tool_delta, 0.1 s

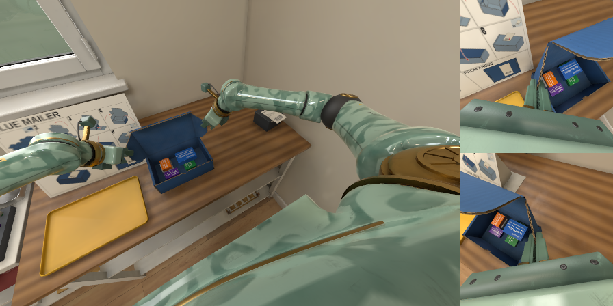R -102 428 467, -57 79 24, 38 -2 93, 2. L -356 429 322, 8 79 61, 99 1 -15, 2. Base. Camera 1406, 0 80 60, 100 0 0

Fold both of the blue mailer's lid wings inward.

R498485503483501520498 L498517503516502480498 B500500500
